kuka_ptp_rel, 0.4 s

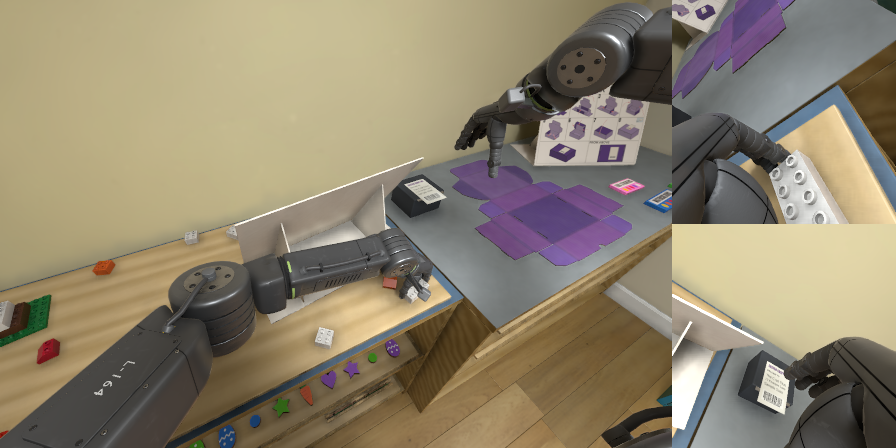R joints -10 123 18 108 104 -52 32, 503 -350 334, 0 0 -100, 100 0 0, 81, tips 13 -10 103, 18 89 104, 3 90 105, -11 90 102, -24 88 86. L joints 71 -16 -94 63 59 -48 23, 453 -274 33, 0 0 -100, -45 89 0, 66, tips 13 0 105, 20 -79 107, 6 -78 105, -8 -34 55, -18 -33 50. Torso joints 672. Base. Head -12 43. Camera 135 -20 568, 72 -15 -68, -20 -98 0

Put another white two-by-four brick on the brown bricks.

L: PTP_REL {A1 0.33, A2 0.11, A3 0.26, A4 0.33, A5 0.18, A6 -0.35, A7 0.03}
L: GRIP(57.7)
L: SET_thumb({thumb_x 0.1, thumb_y -9.5, thumb_z -0.1})
L: SET_index({index_x -0.5, index_y 1.5, index_z 0.9})
L: SET_middle({middle_x 0.0, middle_y 4.6, middle_z -0.4})
